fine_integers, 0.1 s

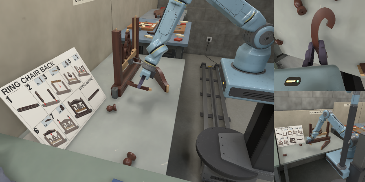R 582 259 101, 33 35 -88, 15 -94 -32, 13. Base. Camera 386 1045 573, 22 -82 -53, -96 -27 1
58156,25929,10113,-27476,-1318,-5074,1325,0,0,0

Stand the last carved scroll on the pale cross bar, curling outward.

57910,21166,11151,-26769,-1658,-6305,2,-1,-4,-2
